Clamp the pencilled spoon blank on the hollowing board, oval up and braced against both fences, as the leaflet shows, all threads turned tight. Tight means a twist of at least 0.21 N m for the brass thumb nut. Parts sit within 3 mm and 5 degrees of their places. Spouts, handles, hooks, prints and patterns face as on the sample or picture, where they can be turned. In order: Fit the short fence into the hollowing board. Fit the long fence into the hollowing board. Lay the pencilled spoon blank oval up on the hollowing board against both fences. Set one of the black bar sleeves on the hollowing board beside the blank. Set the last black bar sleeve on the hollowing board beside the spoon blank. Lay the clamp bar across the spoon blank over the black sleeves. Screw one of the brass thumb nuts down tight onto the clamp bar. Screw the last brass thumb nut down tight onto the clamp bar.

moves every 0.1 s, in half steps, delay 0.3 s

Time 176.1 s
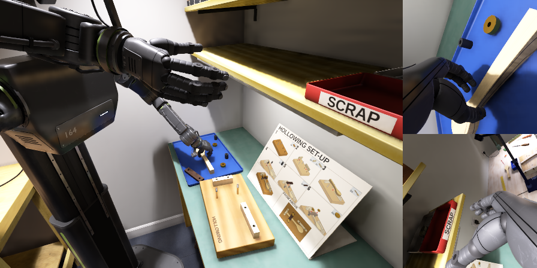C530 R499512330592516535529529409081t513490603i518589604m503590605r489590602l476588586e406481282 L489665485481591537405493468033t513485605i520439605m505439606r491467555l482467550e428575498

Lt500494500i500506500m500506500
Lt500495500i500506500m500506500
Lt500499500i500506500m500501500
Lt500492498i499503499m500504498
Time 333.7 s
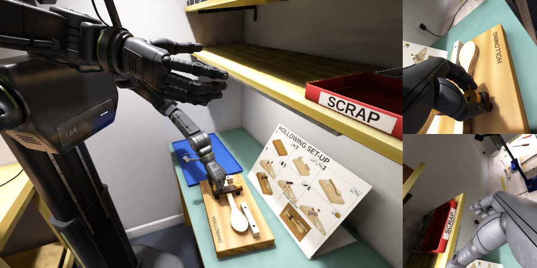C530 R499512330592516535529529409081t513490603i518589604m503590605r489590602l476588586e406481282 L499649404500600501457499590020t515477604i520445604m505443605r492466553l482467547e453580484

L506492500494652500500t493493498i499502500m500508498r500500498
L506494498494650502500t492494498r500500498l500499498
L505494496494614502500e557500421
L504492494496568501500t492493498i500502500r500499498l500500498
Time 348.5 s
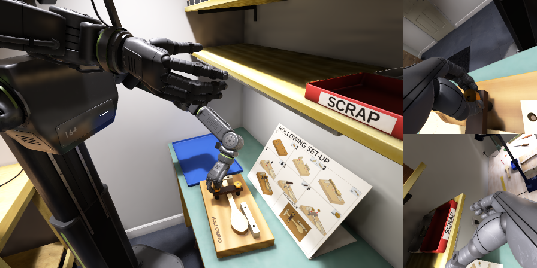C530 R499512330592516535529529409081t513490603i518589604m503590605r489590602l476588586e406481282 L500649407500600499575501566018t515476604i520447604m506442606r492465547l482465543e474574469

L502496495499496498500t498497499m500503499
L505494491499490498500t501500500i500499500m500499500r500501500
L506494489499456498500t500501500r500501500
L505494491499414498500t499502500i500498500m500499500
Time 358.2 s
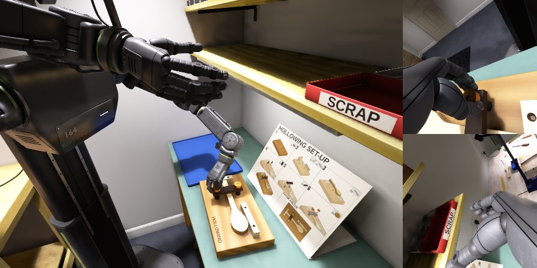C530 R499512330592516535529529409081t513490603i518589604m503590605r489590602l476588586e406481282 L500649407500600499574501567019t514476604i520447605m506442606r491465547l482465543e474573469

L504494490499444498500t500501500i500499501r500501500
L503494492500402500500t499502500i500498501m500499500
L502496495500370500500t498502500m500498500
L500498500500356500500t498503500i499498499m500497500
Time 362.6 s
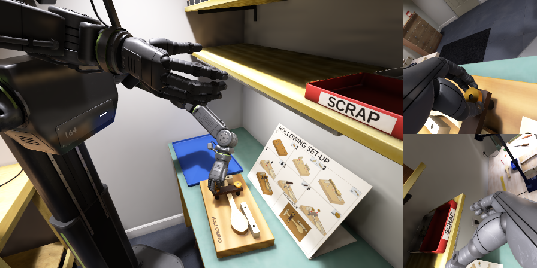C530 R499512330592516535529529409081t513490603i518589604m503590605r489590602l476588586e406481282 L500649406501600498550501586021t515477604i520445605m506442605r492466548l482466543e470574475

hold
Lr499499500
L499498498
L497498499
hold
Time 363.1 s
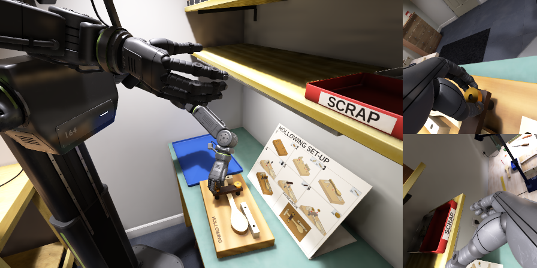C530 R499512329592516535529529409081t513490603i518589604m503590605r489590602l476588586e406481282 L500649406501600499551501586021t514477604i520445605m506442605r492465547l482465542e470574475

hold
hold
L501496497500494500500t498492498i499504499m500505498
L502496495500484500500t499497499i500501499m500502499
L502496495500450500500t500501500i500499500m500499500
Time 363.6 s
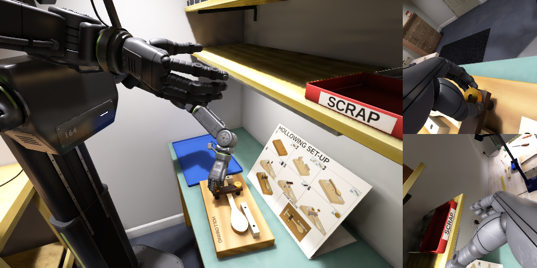C530 R499512330592516535529529409081t513490603i518589604m503590605r489590602l476588586e406481282 L500649406501600499551501586021t513477604i520445605m506442605r491464547l481465542e470574475

L501496497500414500500t500501500i500499500m500499500
L500498500500388500500t500501500i500498500m500498500
L498498501498376501500t500502500i500498500m500497500
L495496498496374500500i499498500m500497500
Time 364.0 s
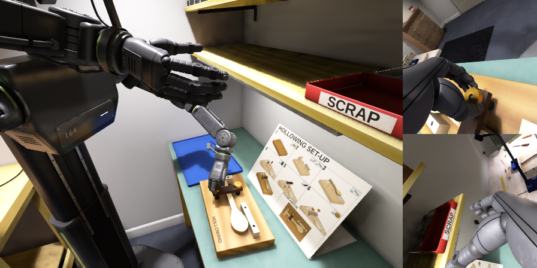C530 R499512330592516535529529409081t513490603i518589604m503590605r489590602l476588586e406481282 L501649406500600499543501590023t514479604i520444605m506442605r491464547l481465542e469574476

L494496496496372500500t500502500m500498500
L495494493495370498500m499500500
L500494496497366497500i500498500m500501500r500501501l500500501
L503494501499362496500t499501500r500502503l501502502
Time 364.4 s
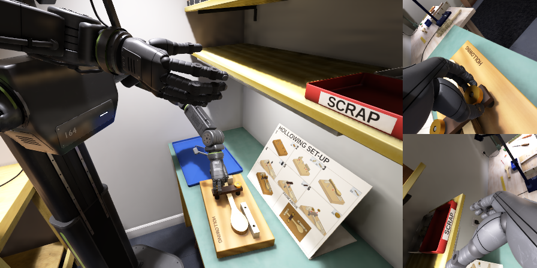C530 R499512329592516535529529409081t513490603i518589604m503590605r489590602l476588586e406481282 L501649406500600501473499596029t514481604i520440606m506438605r491464547l481465542e459574485

L505496507499360496500i500499500m500501500r500501505l500501503
L501498508501358497500
L499500509501364497500t500501500r500500503l500501505
L497500508502398499500l501501504
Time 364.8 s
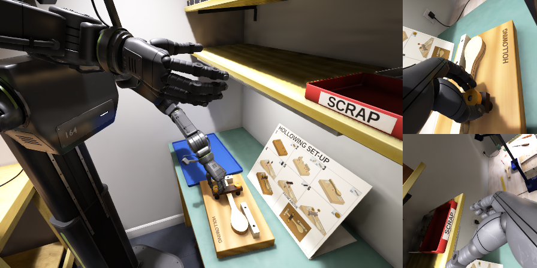C530 R499512330592516535529529409081t513490603i518589604m503590605r489590602l476588586e406481282 L500648404499600499417500556031t513482604i520438606m506438605r491466549l482466544e442589480

L495500504502438499500r500500502
L495500504
Lr500500502l500500501
hold
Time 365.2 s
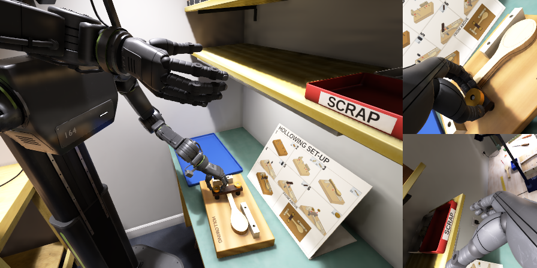C530 R499512329592516535529529409081t513490603i518589604m503590605r489590602l476588586e406481282 L501648405501600498400501494031t513482604i520438606m505439605r491466553l482467549e429600464

hold
Lr500500501
hold
L497500499500502500500t500496500i500506500m500505500
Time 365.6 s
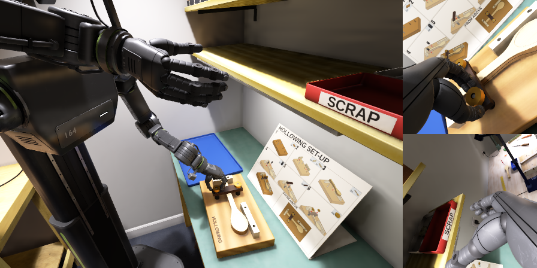C530 R499513329592516535529529409081t513490603i518589604m503590605r489590602l476588586e406481282 L501648406501600499401501486031t513482604i520438606m505439605r491466555l482467550e429601462

L498500501500508500500
L500500500500532500500i500506499m500505500
L500500500502574499500t500497500i500501499m500500499
L498500501502612499500t500498500i500504499m500501499
L498498501500638500500t500493499i499505499m500503499r500500499l501500499e604400622
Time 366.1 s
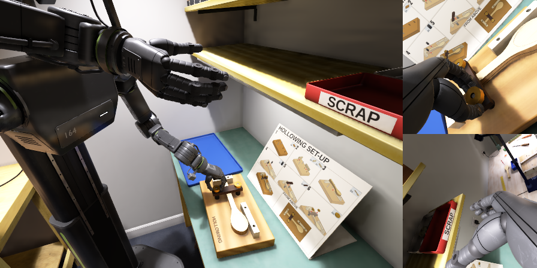C530 R499513329592516535529529409081t513490603i518589604m503590605r489590602l476588586e406481282 L501648405501600500400501491025t513480604i520442606m505442605r491466555l482467550e429601463

L496498501500648500500t501489497i499508498m500507498r500500497l501500498
L497496503498652501500t500489497i499505499
L501496508498648501500t500489497m500507498l501500498
L504496511498638501500r500500498l500500498
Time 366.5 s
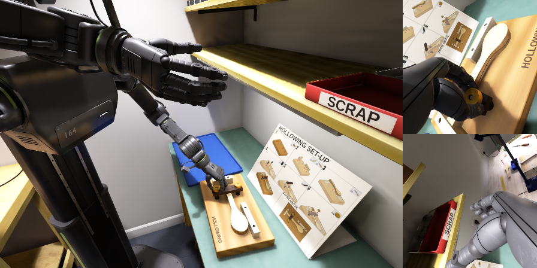C530 R499512329592516535529529409081t513490603i518589604m503590605r489590602l476588586e406481282 L501649405501600501411501546022t513479604i520445605m505442605r491466555l482467549e437593476

L509496512499630498500r500500498
L509494507497632499500r500500498l500500498
L507494502497642499500
L504494499494650500500t495491498i499506499m500508498r500500498l500499498
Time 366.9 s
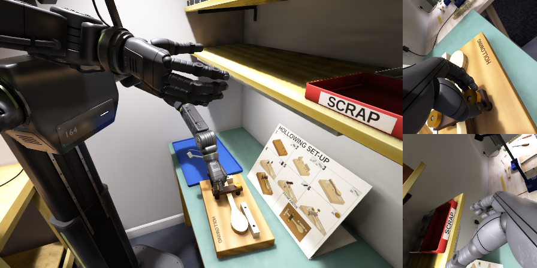C530 R499513330592516535529529409081t513490603i518589604m503590605r489590602l476588586e406481282 L500649405500600501480499598020t515477604i520446605m505443605r491466552l482467547e463571484

L502494499494646502500e564506406
L503494497494610502500
L503494497r500499498l500499499
hold
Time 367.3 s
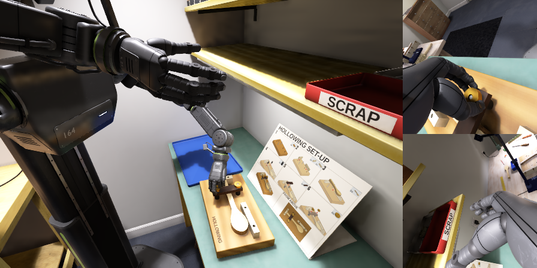C530 R499512329592516535529529409081t513490603i518589604m503590605r489590602l476588586e406481282 L500649406502600501545499589021t516477604i520445605m505442605r492466550l482466545e470571477

Lt494491497l500499499
hold
hold
L499498498t494490497i500504499r500499499
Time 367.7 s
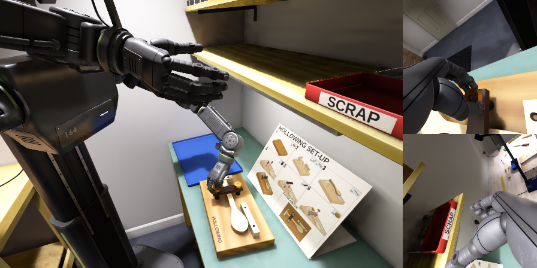C530 R499512330592516535529529409081t513490603i518589604m503590605r489590602l476588586e407481282 L500649406500600498574501567021t516477604i520445606m506442606r492465548l482465544e476571469

hold
L499498498
hold
Lt496492498i499503499m500507498r500499500
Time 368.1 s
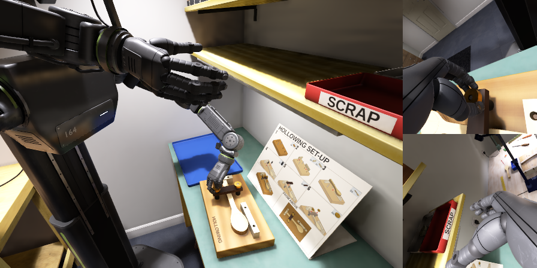C530 R499512330592516535529529409081t513490603i518589604m503590605r489590602l476588586e406481282 L500649406500600498575501567021t514477604i520446606m506442606r492465547l482465543e476571468

L500496496500496500500t499497499i500501500m500503499
L502496493502488499500t501500500i500499500m500499500r500501500
L502496493502456499500t500501500r500501500
L502496493500416500500t499502500i500498500m500498500
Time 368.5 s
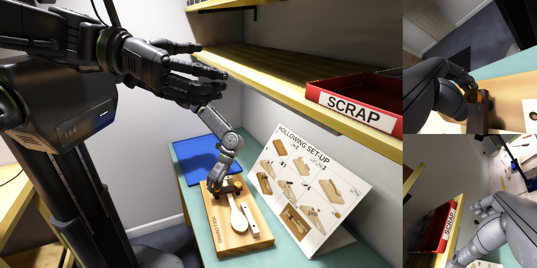C530 R499512330592516535529529409081t513490603i518589604m503590605r489590602l476588586e406481282 L500649406500600498574501567021t513478604i521446605m506442606r492464547l482465543e476571469

L499496498500384500500t499502500i500498500m500497500
L498498501498368501500t499503500i500497500m500496500
L496498501498364501500i499497500
L495496498496366500500t500501500m500499500e442506555
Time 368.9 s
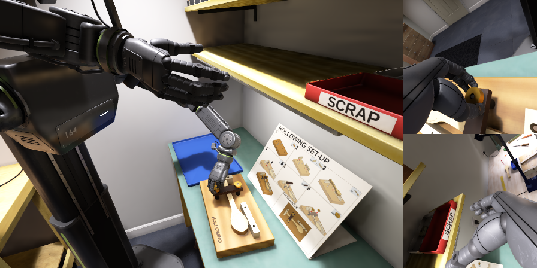C530 R499513329592516535529529409081t513490603i518589604m503590605r489590602l476588586e406481282 L501649405501600500546500589027t514481604i521442606m506440606r492465547l482465543e472571475

L493494494494368500500e416542538
L494494491493366498500i500500499
L498494494495362498500i500499500r500500501l500501502
L503494501498356494500t499500500i500499500r500501503l500502503
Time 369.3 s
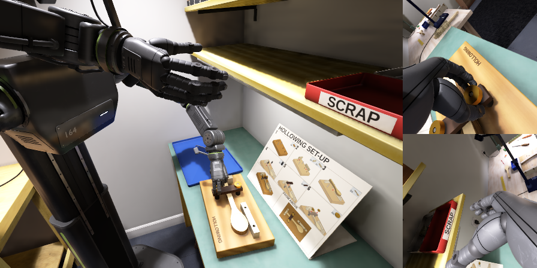C530 R499512330592516535529529409081t513490603i518589604m503590605r489590602l476588586e406481282 L500649406500600501476499597031t513482604i520439606m506437606r492465547l482465543e463571485

L505496507500352496500m500501499l501502505
L506496510500350496500r500501506
L503498512501378497500t500501500
L499498509501420497500
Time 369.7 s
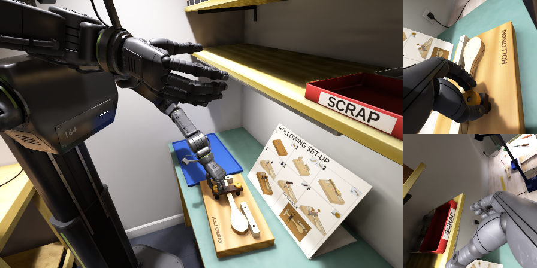C530 R499512330592516535529529409081t513490603i518589604m503590605r489590602l476588586e406481282 L500649404499600499417500556031t513482604i520438606m506438606r492466550l482467546e444587481

Lr500500502l500500502
hold
L497500503502494499500r500500501
hold
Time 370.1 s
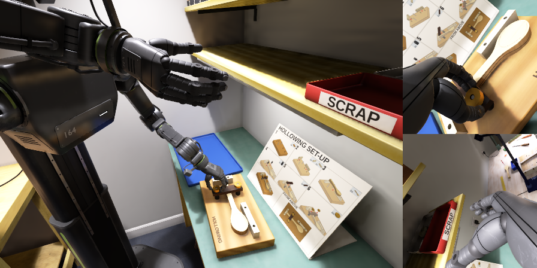C530 R499513329592516535529529409081t513490603i518589604m503590605r489590602l476588586e407481282 L501648405501600499400501507032t513483604i520438606m506439605r492466554l482467549e432598469

hold
Li500502499
L498500501500506500500t500495500i500506499m499504500
L500500500500518500500i500506500
L501500502500554500500m500504500e541464555
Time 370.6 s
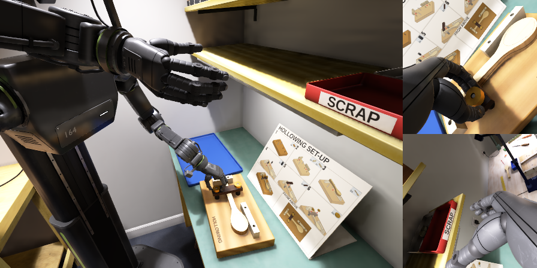C530 R499512329592516535529529409081t513490603i518589604m503590605r489590602l476588586e406481282 L501648406501600499400501504032t513483604i520438606m506439605r492466555l482467550e431598468

L501500502500592500500t500501500i499498500m500504500
L499498503500622500500t500498500i499501500m500501500
L497498503500634500500t500492498i499503499m500502499r500500499l500500499
L497498503500638500500t500487497i499507498m500504498r500500497l501500498
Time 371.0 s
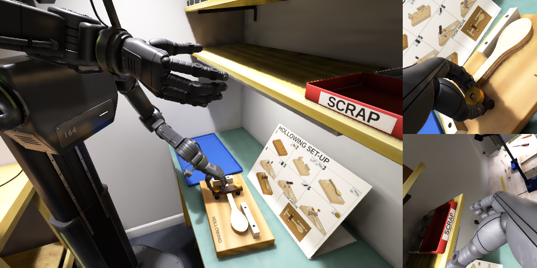C530 R499513329592516535529529409081t513490603i518589604m503590605r489590602l476588586e406481282 L501649405501600500402501520025t513480605i520443606m505442605r492466555l482467550e436594474

L500496506499636498500m500505498
L504496509499632498500i500504499m500506498l501500498
L508496510499626498500r500500498l500500498
L509494507497628499500r500500498l500500498
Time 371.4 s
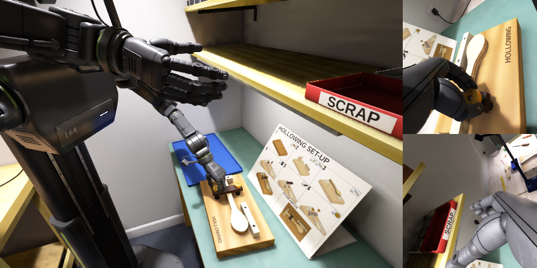C530 R499512330592516535529529409081t513490603i518589604m503590605r489590602l476588586e406481282 L500649404500600500433500574021t514478604i519445605m505442605r492466554l482467549e450582484

L507494502496634500500t497491498r500500498l500500498
L506494498494640502500i499505499r500500498l500500498e559510421
L505494496494644502500
L503494497496644501500t495492498r500500498l500499498e568498396
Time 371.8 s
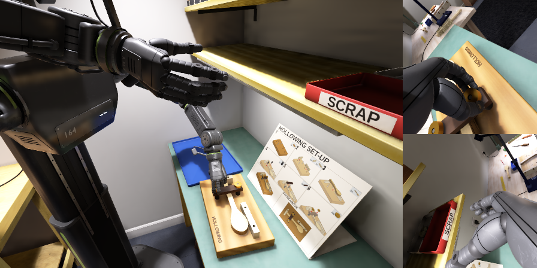C530 R499512329592516535529529409081t513490603i518589604m503590605r489590602l476588586e406481282 L500649406501600502497498600020t516476604i520445605m505442605r492466551l482467547e466570483

L500494496498644501500e574478389
L502494495500614500500
L502492495500572500500t494491497r500499499l500499499e542476438
L500494496
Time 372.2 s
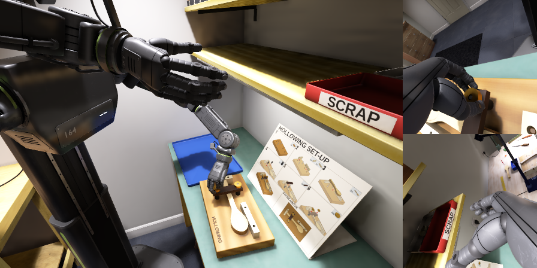C530 R499512330592516535529529409081t513490603i518589604m503590605r489590602l476588586e406481282 L500649406501600499567500575020t516477604i520445605m505442605r492466549l482467545e475571471

hold
hold
Lt494491497r499499499
L497498499500500500500
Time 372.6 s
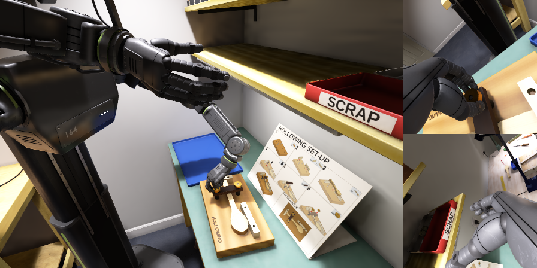C530 R499513330592516535529529409081t513490603i518589604m503590605r489590602l476588586e407481282 L501649406500600499594500535020t516477604i520445605m505443605r492466548l482466543e482568460

hold
hold
hold
hold
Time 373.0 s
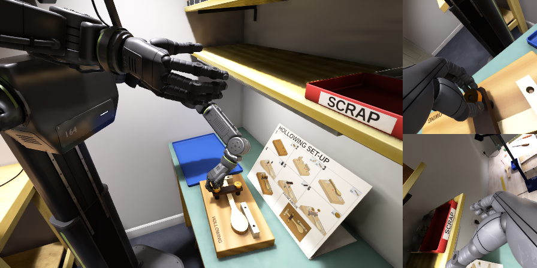C530 R499512330592516535529529409081t513490603i518589604m503590605r489590602l476588586e406481282 L501649407500600499594500533020t514477604i520446605m505442605r491465547l482465543e482568460

L497498499
hold
hold
Lt499490498r500499500
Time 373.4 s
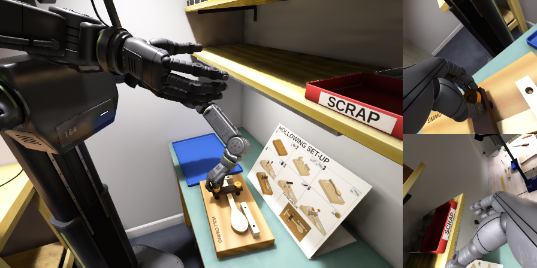C530 R499512330592516535529529409081t513490603i518589604m503590605r489590602l476588586e406481282 L500649407500600499594500533020t512478604i520447605m505442605r491465547l482465543e482568460

L497498499
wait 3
L500496494500494500500t499493499i500502500m500504499
L500494489500482500500t500498500i500501500m500501500e503494503
L500494489500448500500t500501500i500499500m500499500e492494529
L499496492500410500500t499501500i500499500m500499500e477490561
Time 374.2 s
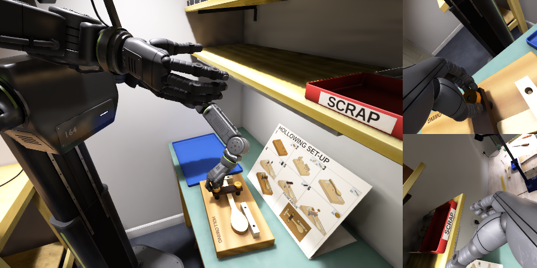C530 R499512330592516535529529409081t513490603i518589604m503590605r489590602l476588586e406481282 L500649407500600499594500533020t512478604i520447605m505442605r491464547l482465543e482568460

L499496496500380500500t499501500i500498500m500498500e463490586
L498498501498364501500t499501500i499498500m500497500
L499498503498360501500t500502499
L499498503498360501500i499499499m500499500e464472577
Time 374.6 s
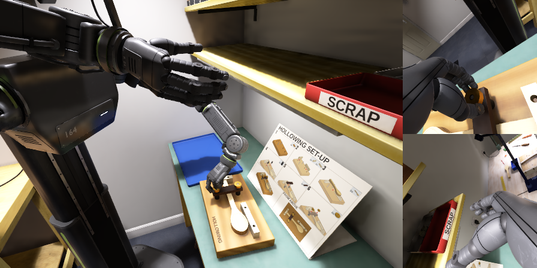C530 R499512329592516535529529409081t513490603i518589604m503590605r489590602l476588586e406481282 L501649406501600499580500560025t513480605i521444605m505441605r491464547l482465543e480566468

L499496503497370499500
L495494498494382500500e462494550
L493494494492392501500e433538542
L493496494494388500500i500503499e404576534
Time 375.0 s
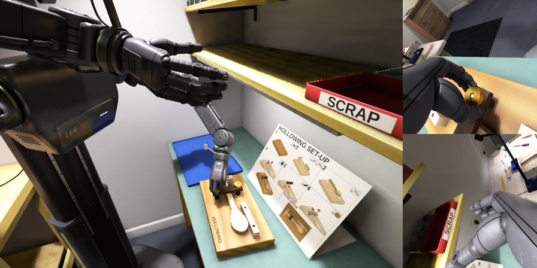C530 R499512330592516535529529409081t513490603i518589604m503590605r489590602l476588586e406481282 L501649406501600501527499596029t512482604i520441605m505439605r491464547l482465543e475564478

L497496499496378500500i500502500e388596516
L503496503499366496500i500498501r500501504l500501503
L507496506498358494500t500500501i500497501r500501503
L507496508500354496500r500503504l501502503
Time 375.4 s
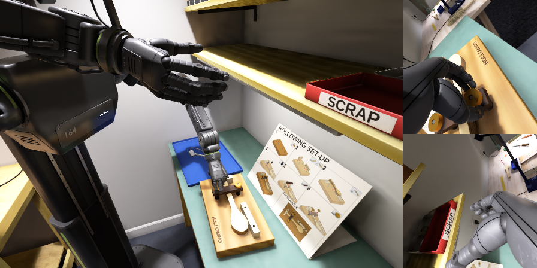C530 R499513329592516535529529409081t513490603i518589604m503590605r489590602l476588586e406481282 L500649405499600500459499591029t512482604i520442604m505439605r491464547l482465543e462571486

L506498509500360496500r500501504l501501504
L501498508501396497500i500499500e438574430
L496500506501438497500r500499503e467542455
L495500504502472499500r500500502l500500501
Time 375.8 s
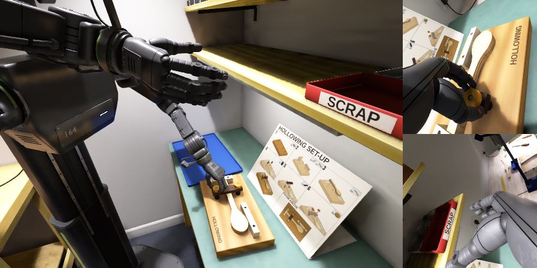C530 R499512330592516535529529409081t513490603i518589604m503590605r489590602l476588586e406481282 L500649405500600499413500549031t512483604i520440605m505439605r492466550l482467546e449584482

Ll500500501
hold
hold
L498498501500502500500t501496500i500502500m500503500
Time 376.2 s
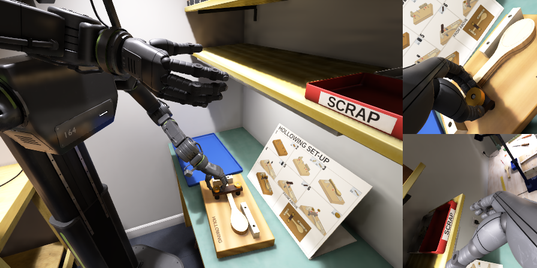C530 R499513329592516535529529409081t513490603i518589604m503590605r489590602l476588586e407481282 L501648405501600499400501506031t512482605i520439605m505439605r492466554l482467549e441593474

L498498501500506500500t501494500i500505500m500505500
L498498501500510500500t500494500m500505500
L498500501500514500500t500497500i500505500m500505500
L498500501500520500500t501490497i500504499m500504498
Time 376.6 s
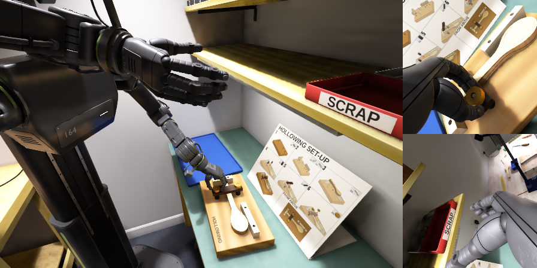C530 R499512329592516535529529409081t513490603i518589604m503590605r489590602l476588586e406481282 L501648406501600499400501505028t512481605i520440605m505440605r492466555l482467550e441593474

L498500501500530500500t502480493i499508497m500508496r500500498l500500498
L498500501502562499500t502472489i498512496m499512494l501500498
L500498500501598497500t501474490r500500497
L500498500500624500500m500513495l501499498
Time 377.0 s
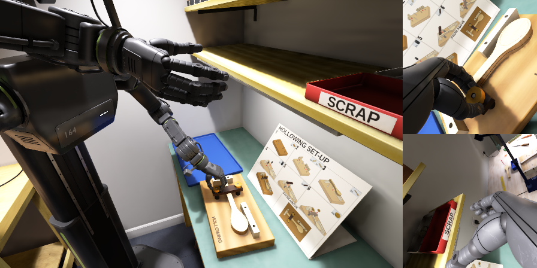C530 R499512329592516535529529409081t513490603i518589604m503590605r489590602l476588586e406481282 L501649406501600499401501515022t514478604i520442605m505443605r492466555l482467549e442591476

L500498500500634500500i499512497r500500498
L501498502498628501500r500500498l500500498
L501496502497618499500
L501496504497608499500t505474490i499510497r500500498l500500498
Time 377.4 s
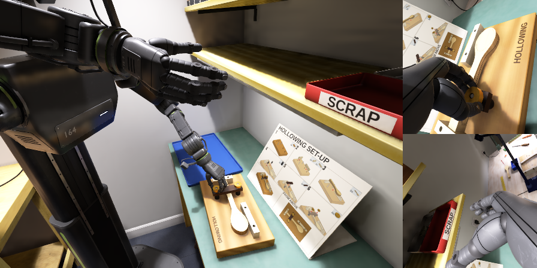C530 R499512330592516535529529409081t513490603i518589604m503590605r489590602l476588586e407481282 L500649405500600501427500568021t511477604i519444605m505443605r492466552l483467547e453579485

L503498503499604498500
L503496503499602498500
L502496499499612498500t505474490i498510497r500499498l500499499
L499496496497624499500e541516434
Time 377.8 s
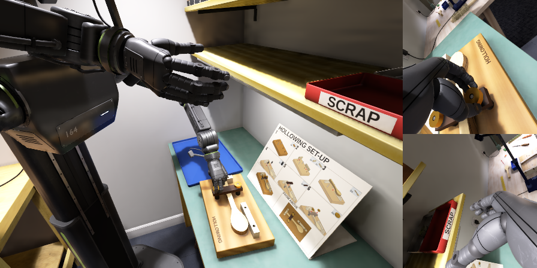C530 R499513330592516535529529409081t513490603i518589604m503590605r489590602l476588586e406481282 L501649406500600500481500598021t511477604i520444605m506443605r492466550l482467545e469565484

L499496496496628501500
L497496497496622501500
L495496498499610503500t501475490i498512496r500499499l500499499
L493496498501598502500
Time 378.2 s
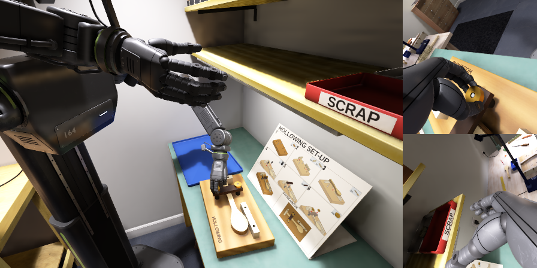C530 R499512329592516535529529409081t513490603i518589604m503590605r489590602l476588586e406481282 L501649406502600500534499594021t514476604i520443605m506443605r492465548l482466544e473565479

L493496498502586499500e536496432
L493496498502574499500e537486436
L494496500500554500500
L494496500501534502500
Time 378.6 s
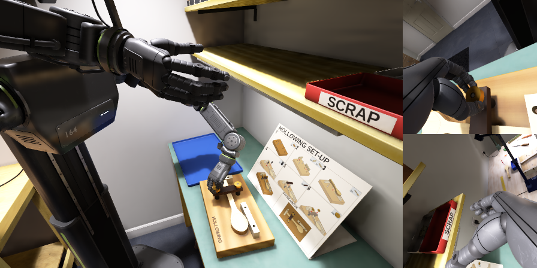C530 R499513329592516535529529409081t513490603i518589604m503590605r489590602l476588586e406481282 L501649406501600498580500559021t514477604i520443605m506443605r492465547l482465543e479568467

hold
hold
Lt500474490i498511497r499499500
hold
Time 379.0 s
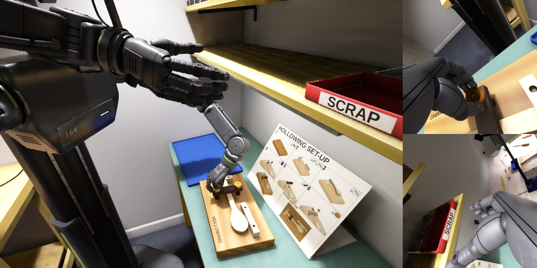C530 R499513329592516535529529409081t513490603i518589604m503590605r489590602l476588586e406481282 L501649406500600498594500534021t514477604i520443605m506443605r492465547l482465543e483566460

Lt500476491m499511496
L496496500502496499500t500488497i500505499m500506498
L496496500502490499500t501500500i501500500m501500500r501501500
L496498500500464500500t501501500i500499500m501499500e494494524
